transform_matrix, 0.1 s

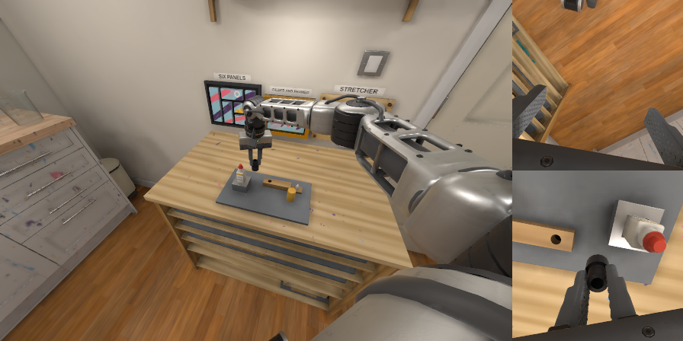R 584 -272 111, 0 0 -100, 33 94 0, 20. L 292 279 292, 0 0 -100, 0 100 0, 110. Base. Head -27 41. Camera 115 -38 516, 68 -34 -65, -45 -89 0
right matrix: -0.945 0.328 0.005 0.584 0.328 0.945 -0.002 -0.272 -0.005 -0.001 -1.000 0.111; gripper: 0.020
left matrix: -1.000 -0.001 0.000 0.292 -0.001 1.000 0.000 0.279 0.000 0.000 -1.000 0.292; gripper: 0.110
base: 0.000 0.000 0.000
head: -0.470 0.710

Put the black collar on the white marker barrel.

right matrix: -0.976 0.218 0.001 0.581 0.218 0.976 0.000 -0.247 -0.001 0.000 -1.000 0.155; gripper: 0.000
